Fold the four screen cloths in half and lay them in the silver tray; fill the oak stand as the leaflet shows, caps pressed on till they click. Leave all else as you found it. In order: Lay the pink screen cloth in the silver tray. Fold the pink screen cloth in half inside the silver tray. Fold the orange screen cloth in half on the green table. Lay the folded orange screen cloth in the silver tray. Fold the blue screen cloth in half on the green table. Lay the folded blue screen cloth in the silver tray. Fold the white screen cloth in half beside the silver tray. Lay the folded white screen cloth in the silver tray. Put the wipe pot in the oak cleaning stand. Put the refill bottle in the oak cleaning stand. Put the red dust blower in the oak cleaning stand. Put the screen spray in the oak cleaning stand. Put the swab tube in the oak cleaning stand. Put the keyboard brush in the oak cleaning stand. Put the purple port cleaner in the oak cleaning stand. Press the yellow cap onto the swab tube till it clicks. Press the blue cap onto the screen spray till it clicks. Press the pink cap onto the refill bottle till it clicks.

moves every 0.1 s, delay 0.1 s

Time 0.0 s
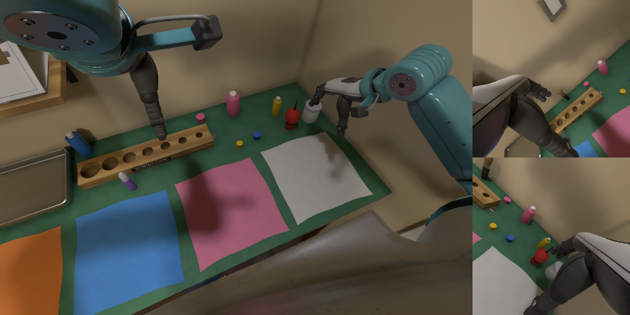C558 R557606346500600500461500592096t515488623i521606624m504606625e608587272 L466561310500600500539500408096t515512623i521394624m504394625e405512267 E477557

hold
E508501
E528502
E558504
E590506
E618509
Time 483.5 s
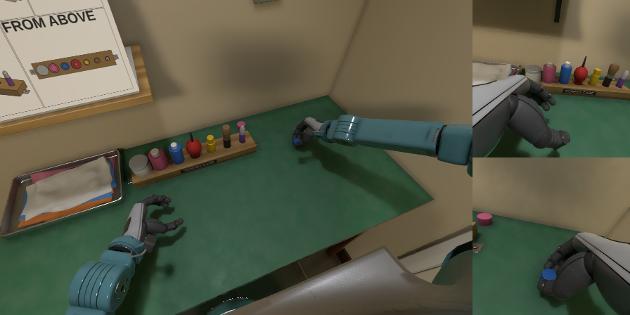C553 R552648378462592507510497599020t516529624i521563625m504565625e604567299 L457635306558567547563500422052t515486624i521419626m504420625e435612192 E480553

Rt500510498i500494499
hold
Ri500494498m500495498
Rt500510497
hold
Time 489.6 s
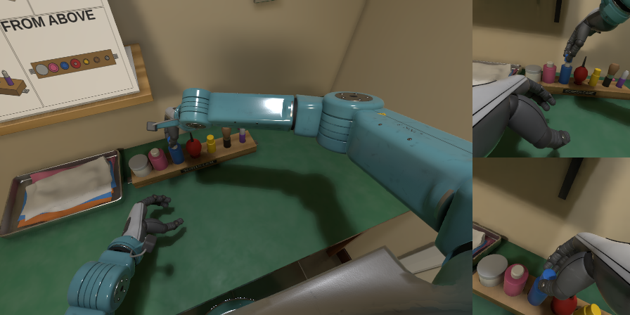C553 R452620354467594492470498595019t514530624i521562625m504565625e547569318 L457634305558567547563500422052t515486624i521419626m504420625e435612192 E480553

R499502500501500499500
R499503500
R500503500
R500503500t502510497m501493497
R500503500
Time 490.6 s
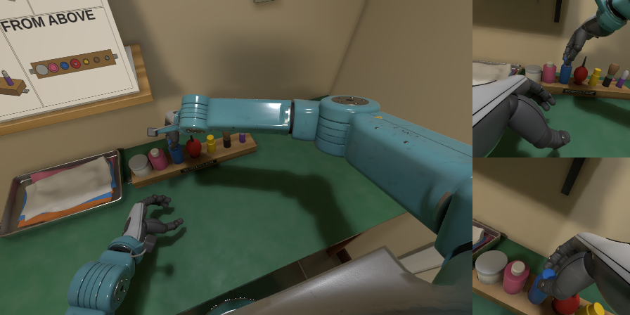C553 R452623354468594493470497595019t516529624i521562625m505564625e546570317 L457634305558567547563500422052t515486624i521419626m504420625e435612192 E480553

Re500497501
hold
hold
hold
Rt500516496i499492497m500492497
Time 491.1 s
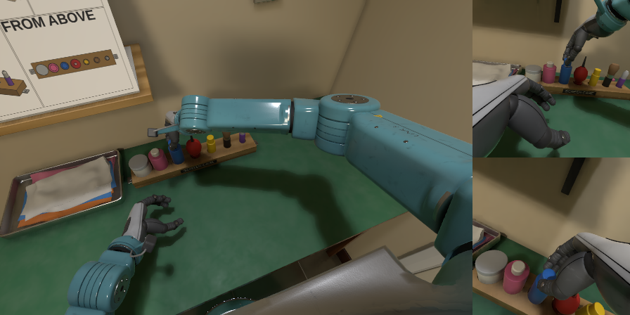C553 R452623354468594493470497595019t516529624i521562625m505564625e546569318 L457634305558567547563500422052t515486624i521419626m504420625e435612192 E480553

R500501500t501521493i499489496m500490496
R500502500t501522493i499489496
R500502500
R500502500m500489496
R500502500
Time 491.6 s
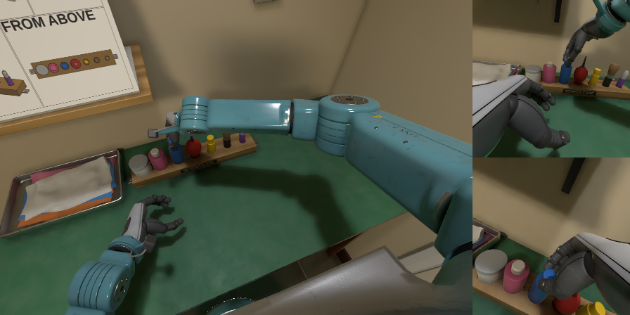C553 R452624355468594493470497595017t515531624i521561625m504564625e546570317 L457634305558567547563500422052t515486624i521419626m504420625e435612192 E480553

R500503500
R501503500
R501504500t502524491i500487495m501489495
R501505500t502527490i500485495m501487495
R501505500t502529488i499484493m501487494
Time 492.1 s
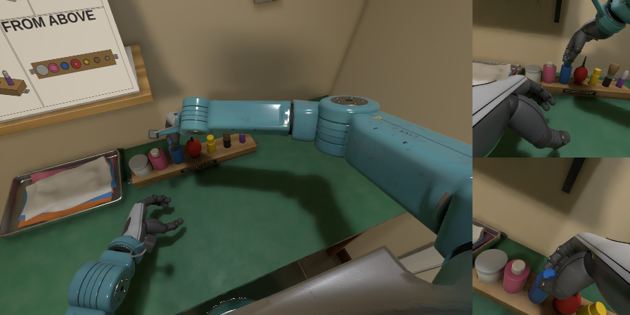C553 R452624355468594493470496595016t515531624i521560624m504564624e546570317 L457634305558567547563500422052t515486624i521419626m504420625e435612192 E480553

R501506500t502529488i498485494
R501506500
R501506500m501487495
hold
R502506499
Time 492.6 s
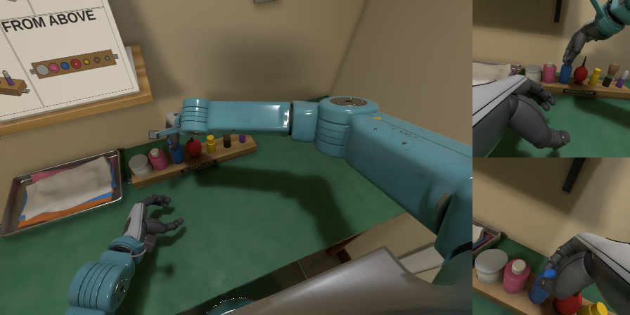C553 R451625355467594493469496595014t516532624i520559624m504563624e546570317 L457634306558567547563500422052t515486624i521419626m504420625e435612192 E480553

hold
hold
Rt499526489i500487495m501488495
R501505500t498523491i500490496m501489496
R501504500t498521493i500491497m501490497
R501502500t497519493i500492497m501489496
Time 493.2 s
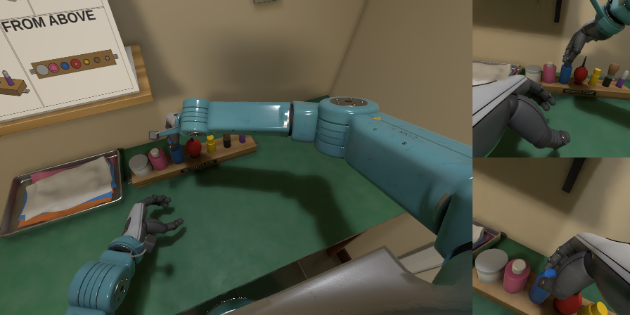C553 R451625355467594493469496595014t517532624i521559624m504564624e546571317 L457634306558567547563500422052t515486624i521419626m504420625e435612192 E480553

R501501500t497518494i500493498
R501500500t498518494i500494498m500490496
R501499500t498517494
R501499500i499495498
R500498500t499510497i499499499m501492497
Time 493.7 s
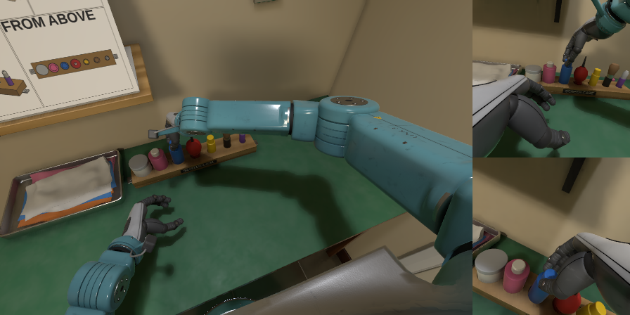C553 R452624354468594493470497595015t514531624i521559624m504564624e546570317 L457634305558567547563500422052t515486624i521419626m504420625e435612192 E480553

R499498500
R499498500
R500498500i500498500
hold
hold
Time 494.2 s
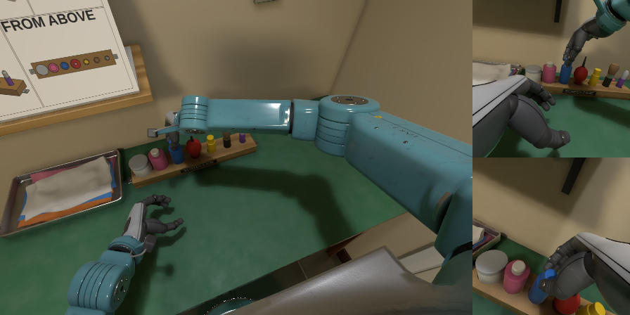C553 R452623354468594493470497595017t514531624i521560624m504565624e546570317 L457634305558567547563500422052t515486624i521419626m504420625e435612192 E480553

hold
R500501500
R500502500
R500503500
Rt501508498m500494498
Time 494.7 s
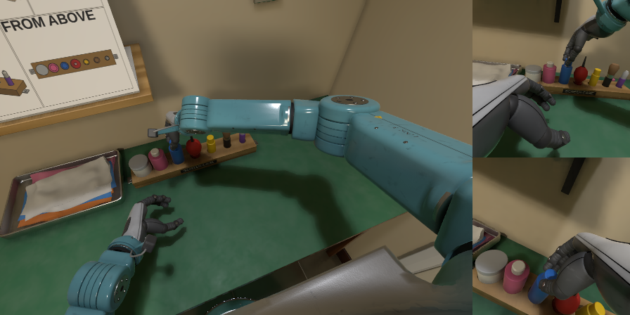C553 R452623354468594493470497595016t514531624i521560625m504565624e546570317 L457634305558567547563500422052t515486624i521419626m504420625e435612192 E480553

R500501500t500503500i500499500m500498500
Rt500499500i500501500m500501500
Rt500499500i500502500m500501500
Rt500498500i500502500m500502500
Rt500498500i500503500m500502500
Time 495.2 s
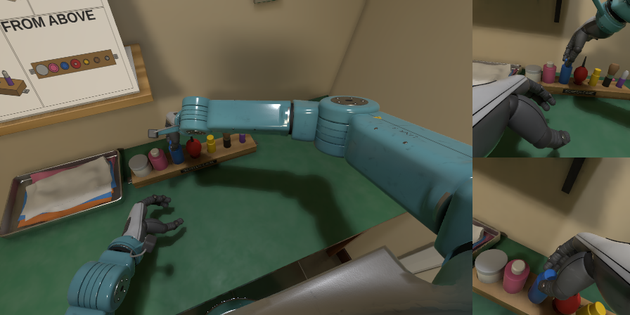C553 R452624355468594493470497595020t514529624i521561625m504566625e546570317 L457634305558567547563500422052t515486624i521419626m504420625e435612192 E480553

Rt500494500i500508500m500506500
Rt501493500i500510500m500507500
Rt501494500m500504500
hold
Ri500502500
